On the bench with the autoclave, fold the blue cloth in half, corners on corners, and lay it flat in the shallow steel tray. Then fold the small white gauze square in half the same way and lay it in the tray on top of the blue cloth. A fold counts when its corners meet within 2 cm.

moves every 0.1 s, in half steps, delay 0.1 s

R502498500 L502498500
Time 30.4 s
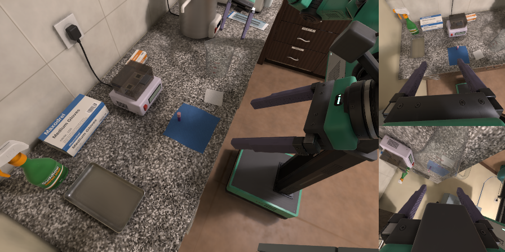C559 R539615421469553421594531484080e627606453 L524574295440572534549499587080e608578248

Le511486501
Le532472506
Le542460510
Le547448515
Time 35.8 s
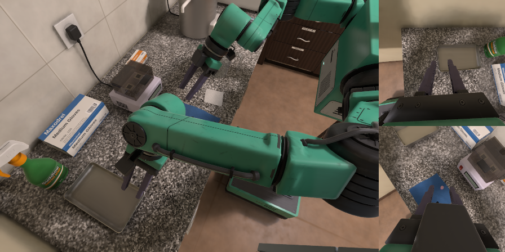C559 R495624352450583476457500590040e578589419 L465628275461583460412480544030e553564271

R504540501e500542498 L503536503e497544503
R502540501e500542498 L504538501e497542503
R502540501e500542498 L504540499e497542503
R504538501e500542498 L502536501e497542503
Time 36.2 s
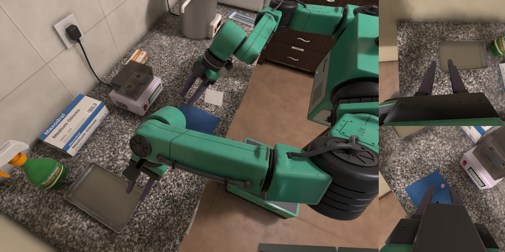C559 R495634352450583476457500590040e578598419 L465638276461583460412480544030e553574271

R502538501e500542498 L502536501e497542503
R502536501e500540498 L504536501e499540502
R504528501e499536496 L504528499e499538502
R504514501e500522498 L502512501e499526502
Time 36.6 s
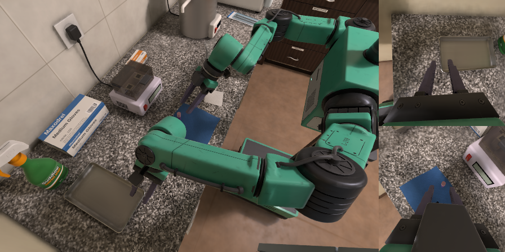C559 R495643352450583476457500590040e578607419 L465647276461583460412480544030e553583271

hold
L504498501
R502498501
hold
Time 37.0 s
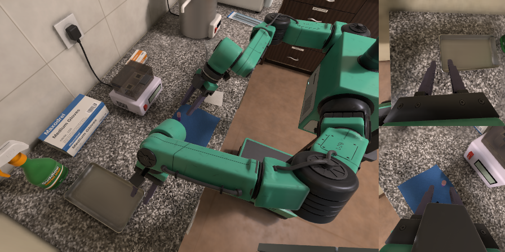C559 R496644352450583476457500590040e578608419 L465647276461583460412480544030e553584271

hold
R492514500 L499514494491498504500
R481530498 L495528489483496508500
R477536498 L493530487483496508500
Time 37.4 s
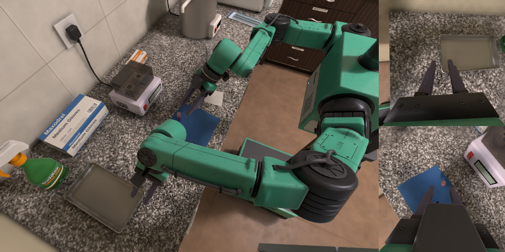C559 R494646352450583476457500590040e577609417 L465650275460580456412480544030e552584273

R479534497 L491526488487496505470
R484528494 L493522487
R488524493 L495518487
R495514497 L498510492
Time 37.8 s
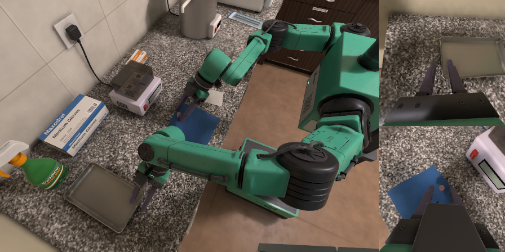C559 R489654351450583476457500590040e576612412 L462656272459575449412481543003e549585276

L501506496500500500500
hold
R500500500498502500470
hold
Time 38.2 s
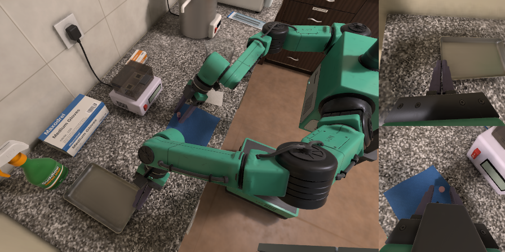C559 R489655351449583476457500590040e576612412 L462656271458575449412480544003e549585276

R500498500500500500500
hold
hold
hold
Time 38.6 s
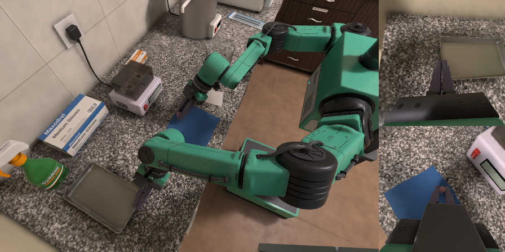C559 R488655351449583476457500590013e576612412 L462656271458575449412480544003e549585276

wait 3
R500500500
hold
hold
R498488499 L520502505500498500500
R492480502 L539500517500496498500
R484482510 L559498529500496498500
R475490516 L571498536500496498500
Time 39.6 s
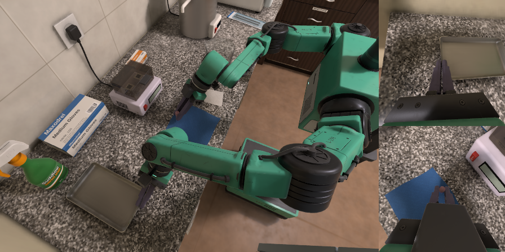C559 R487653351450583476457500590013e576611411 L465656273458575448412480542003e550584275

R471496517 L574498540501494498500
R470498520 L571498538501494498500
R479504514 L571498538500494498500
R489508507 L572498540500494498500
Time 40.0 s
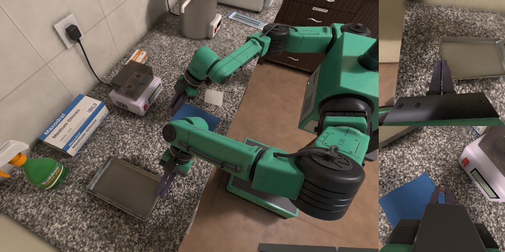C559 R480652355450583476457500590013e575610405 L481656282460575447410480539003e555580272

R497512505 L572498540501496498500
R503512503 L571498538501496498500
R504506501 L571498538501494498500
R504502501500500500523 L572498540500494498500
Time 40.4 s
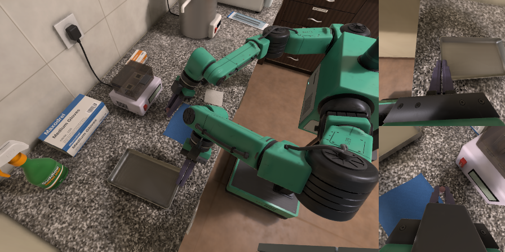C559 R478655355449583476457500590013e575611404 L496656290463575445409480535003e557577272

L572498540500496500500
L569498539500496500500
L562498534501496498500
L554498528501496498500
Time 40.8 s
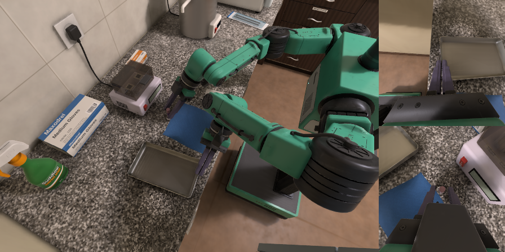C559 R478655355450583476457500590036e575611404 L511656299464575444407480532003e556574275

L533498517e494500508
L512498507e496506501
L504498501
L502498501500500500500
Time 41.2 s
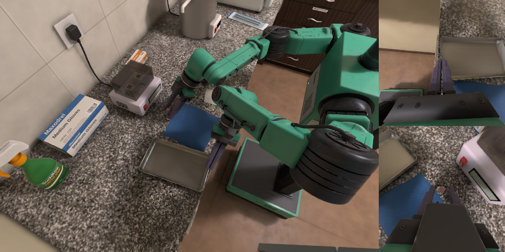C559 R478655355450583476457500590036e575611404 L516656302466575444407481531003e555574276

L502498501
hold
hold
R504496501 L502496501
R505496503 L503496503
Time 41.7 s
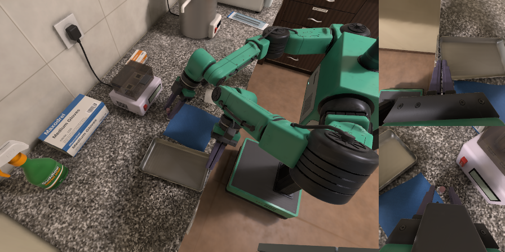C559 R478655355450583476457500590036e575611404 L516656302466575444407481531003e555574276

hold
hold
hold
R514480507
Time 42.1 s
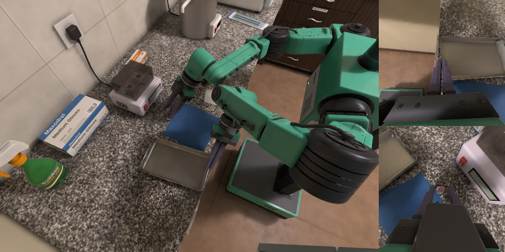C559 R479655356450583476457500590036e575611404 L516656302466575444407481530003e555574277

R525464510502498500500
R534464514503494497500e507480537
R542470510505486495500
R551488506508472490500
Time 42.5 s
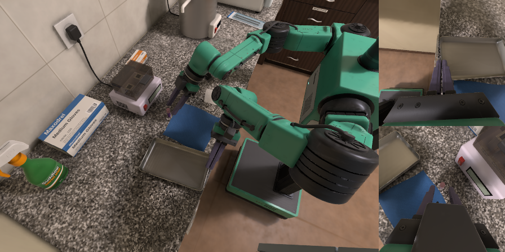C559 R484649358451584476454499589036e576608413 L516656302466575444407481531003e555574277

R560504500513460486500
R562512499515456484500
R562512499514454482500
R562512501516454482500
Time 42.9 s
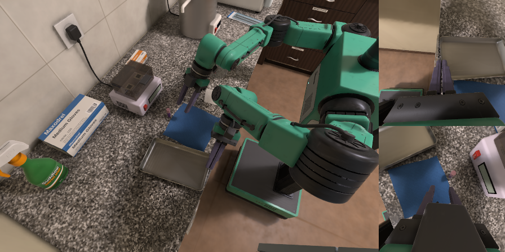C559 R496650358467590472430497572036e577607416 L516656302466575444407481531003e555574277

R562514501517456484500
R551520500513464486500
R535526502508474490500
R521530503505486495500
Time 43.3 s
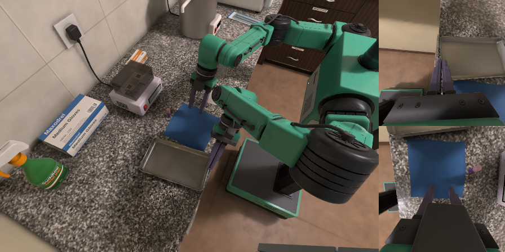C559 R507654358485596475412499548036e577608415 L516656302466575444407481531003e555574277

R509530502501496498500
R504518501
hold
hold
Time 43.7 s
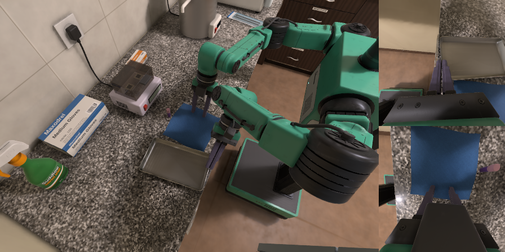C559 R509659358488596476410500544036e577610415 L516656302466575444407481531003e555574277

R502498501
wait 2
R502500501
hold
R504500501
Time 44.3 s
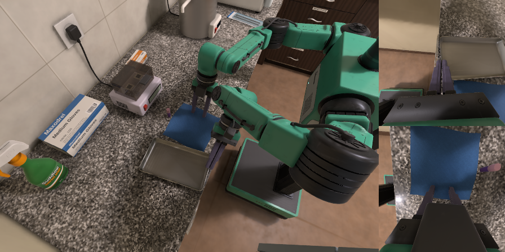C559 R509659358488596476410500544036e577610415 L516656302466575444407481531003e555574277

R504500499
R502500501
hold
hold
hold
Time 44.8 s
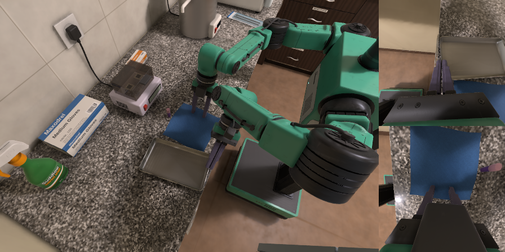C559 R509660358488596475410500544036e577610415 L516656302466575444407481531003e555574277

hold
R502500501
R502502501
R504504499
R505504503
R506504507
R510502514
R513502519
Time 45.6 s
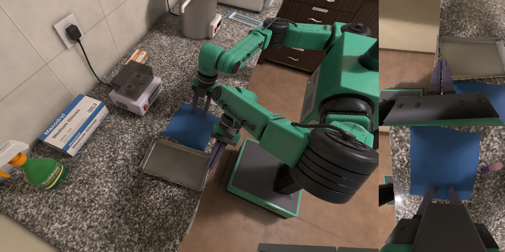C559 R509660359488596475410500545036e577610417 L516656302466575444407481531003e555574277

R514502521
R514502521
R514504521
R513504519
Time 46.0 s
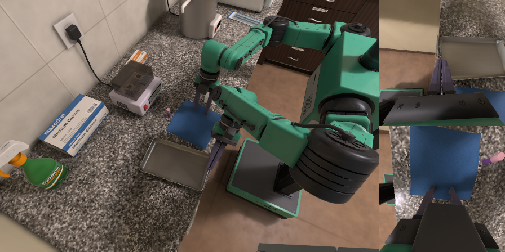C559 R511660363487596475410500545036e579611422 L516656302466575444407481531003e555574277

R512504514
R509504510
R506504507
hold
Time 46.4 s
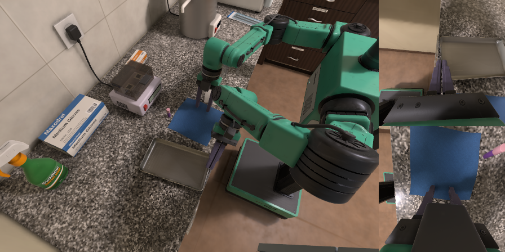C559 R513660365488596475410500545036e580612424 L516656302466575444407481531003e555574277

R505504503
hold
hold
L510498516
L518498531
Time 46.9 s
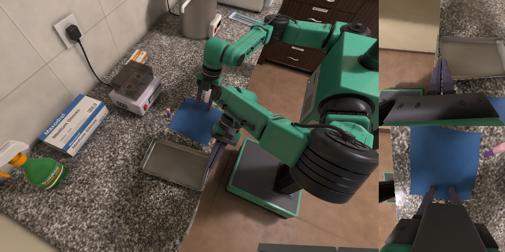C559 R513660365488596475410500545036e580612425 L517656303466575444407481530003e554573278

L521498536
L520498532500502500518
L513498517
L505498505
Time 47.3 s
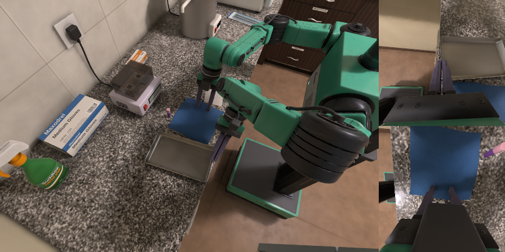C559 R513660366488596475410500544036e580612425 L520656309465575444407480531011e552572283

hold
hold
hold
L509484510500500500503
L514468521500500500507
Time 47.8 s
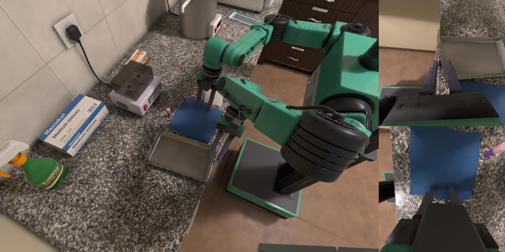C559 R513660366488596475410500545036e580612425 L521654310466575444407481531024e552571284

L509464529503500497500
L501468531509502494503
L487480532521508485500
L474494535531512474504
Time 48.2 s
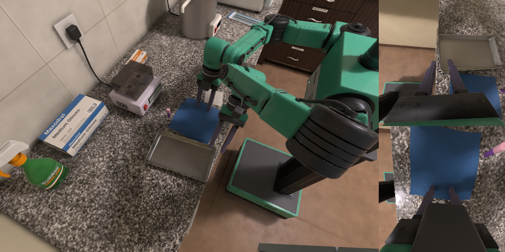C559 R513660366488596475410500544036e580612425 L521648317469582451407484532031e554570282

L468500537534514471500
L466504539533514473500
L465504542530510478500
L460504547524508482500
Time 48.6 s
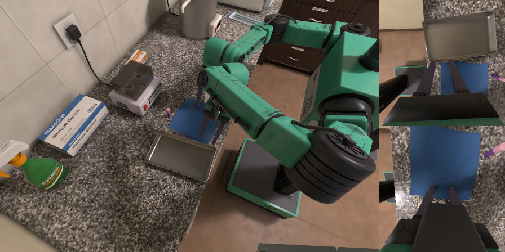C559 R513660366488596475410500545036e580612425 L513649326484596476408495538035e553576277

L454508555521508485500
L449512560521508485500e463518542
L455510552517508487500e466520539
L466508539513506493500
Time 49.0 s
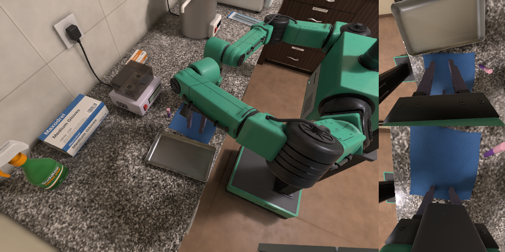C559 R513660366488596475410500544036e580612425 L502651337496599491410500543035e546579285

L485504522
L498500509
hold
hold
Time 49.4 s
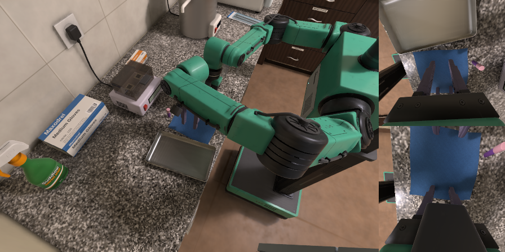C559 R513660366488596475410500545036e580612425 L500651340497600493410500545035e545580287

L502516500
L502532500
L504538501502500500500
L504534501
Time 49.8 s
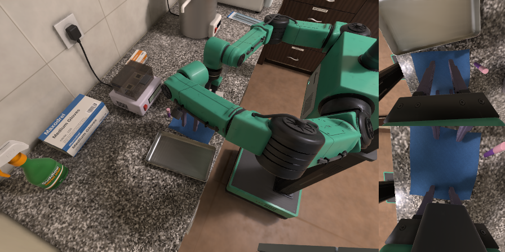C559 R513660366488596475410500545036e580612425 L500657340497600494410500544035e544582287

L502520500
hold
L502498501
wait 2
L502500500
R502506500 L502502500
hold
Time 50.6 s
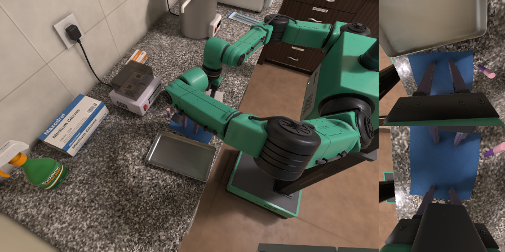C559 R513660366488596475410500545036e580612425 L500660340497600494410500544035e544582287

L502504500
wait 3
R504506499500500500492 L504504499500500500495
R509506496 L508504498
R511506495500500500490 L509504496498500500490
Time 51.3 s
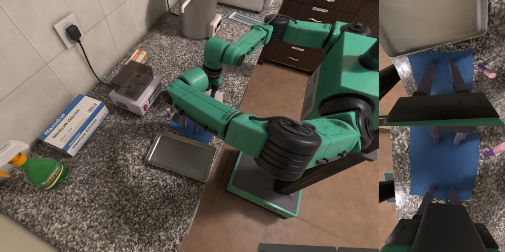C559 R513660366487596475411500545036e580612425 L501660340497600495410500544035e544583287

R510506498500500500494 L509504496
R510506498500500500490 L509504496500500500492
R510508498 L509504496
R509508496502498500495 L507504496500500500495
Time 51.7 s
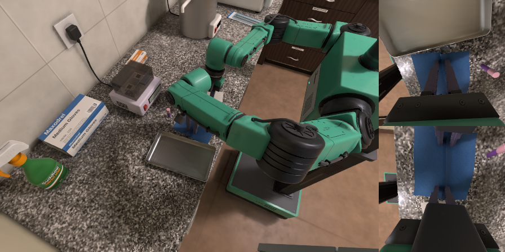C559 R515660365487596475411499545016e581612426 L502660339497600494410500544016e545582285

R509506496 L507506496
R509506496500500498497 L507504496500500500496
R510506498 L509504496
R510506498500500500495 L507504496498500500495
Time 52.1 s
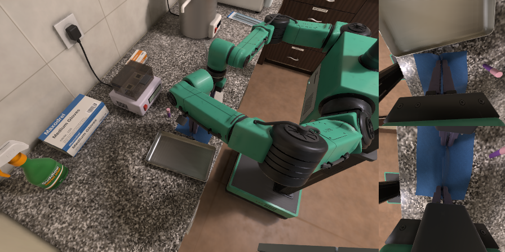C559 R516660364487596475411500545005e581612426 L504660338497600495410499545004e545582284

R510506498 L509504496
R508506498 L509504496
hold
hold
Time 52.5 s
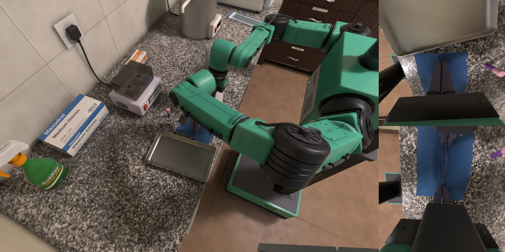C559 R517660363487596475411499545002e581612427 L505660338496600494411499545002e546582283

R504508499
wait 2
R504484499 L501480498
R504458499501500498500 L501454498
R504432499 L502432500500500498500
R506422499500498498500 L504422499
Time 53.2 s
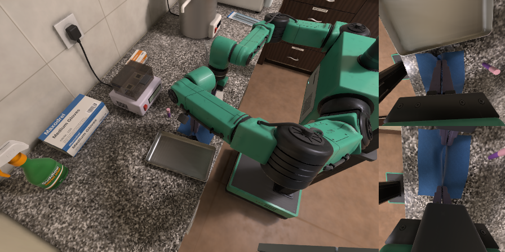C559 R517654363488596476411500545002e580609426 L504654337497600494410500545002e547579283

R504424499 L502420500
R502430493500502498500 L497428497498502499500
R501450477496516491500 L486450487495516495500
R499472461490532484500 L475472475492530492500
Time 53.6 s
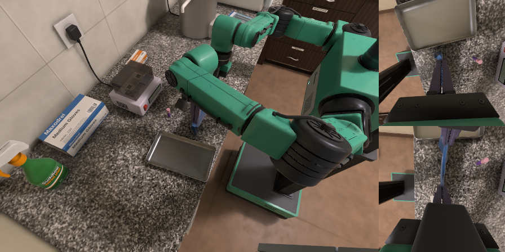C559 R518638362489596475411502546002e579602421 L504637337498600493412501547002e549575284

R495486448485540481500 L468486469491538488500e482510521
R496494441483544480500 L463494466491544488500
R495496439479544481500 L463498468489546490500
R498496441477544483500e494502477 L469496473485544491500
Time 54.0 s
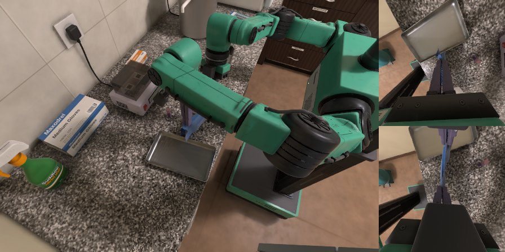C559 R516635349495594466432522570002e576601412 L496635329505599487431513571002e546577289

R498496443475544483500 L471496476484544492500
R497498445474544486500 L472496478484544494500
R495500446472544488500 L475498481484544494500
R496500450471542491500 L478500487484544496500
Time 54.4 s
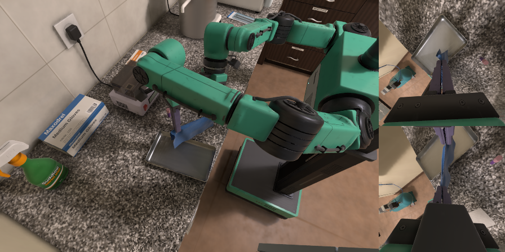C559 R515635336493587451462543582002e576604410 L489634324505596474459526587002e543577297

R495500456471542493500 L484500494485544498500
R496500458470544495500 L489498499484544500500
R494500460468546497500 L489498499484544500500
R494500458468542497500 L490500494483542498500
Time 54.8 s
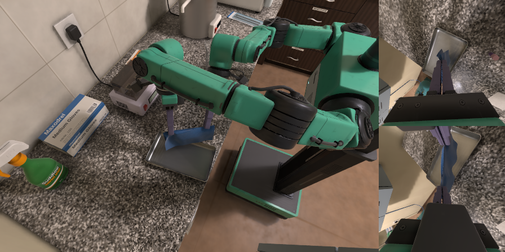C559 R513635326478576438492562578002e577611415 L485635323496592462491538592002e543576300

R487502448467534500500e502530501 L485500481484534500500
R480504437468526504500 L479502464482526502500
R475504422463524509500 L474504447480524503500
R469504415459526510500 L473502439479524505500e501504479
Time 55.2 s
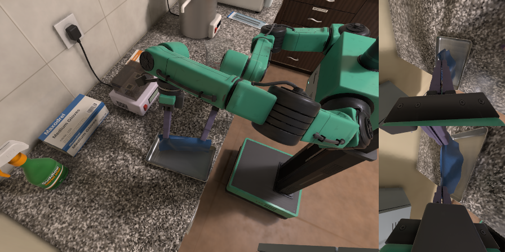C559 R508636314462559429510579561002e577619411 L480636317486586452513550586002e544575299

R473502424463524509500 L474502445481522505500
R481500441471518507500 L482500459484518504500
R492498469483510506500 L491498480490510502500
hold
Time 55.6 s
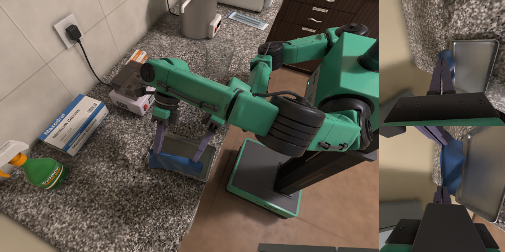C559 R503637298448540424513591539002e579628401 L475637305476579444524561576002e545575295

hold
hold
hold
hold
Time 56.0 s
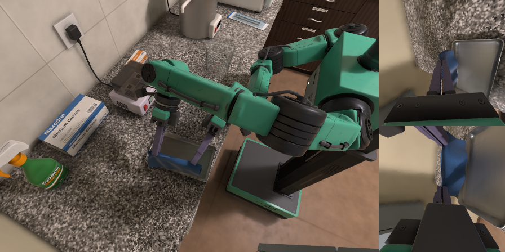C559 R502637298447538424513592537002e579629401 L475636306476579443524562575002e545575295

hold
hold
hold
hold
